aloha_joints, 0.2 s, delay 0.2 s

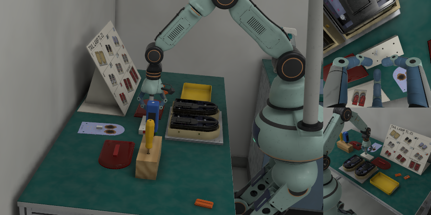R joints -4 35 99 -1 39 -29, 498 39 71, 0 0 -100, 83 55 0, 24, tips 0 -20 133, 17 10 132, -17 10 132. Torso joints 275. Base. Camera 321 1789 871, 7 -91 -40, -99 -10 6
[-0.073, 0.608, 1.726, -0.014, 0.675, -0.500, 0.17, 0.000, -0.020, 0.133, 0.017, 0.010, 0.132, -0.017, 0.010, 0.132, 0.275, 0.000, 0.000, 0.000]

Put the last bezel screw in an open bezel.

[-0.073, 0.647, 1.726, -0.014, 0.635, -0.500, 0.17, 0.000, -0.020, 0.133, 0.017, 0.010, 0.132, -0.017, 0.010, 0.132, 0.275, 0.000, 0.000, 0.000]
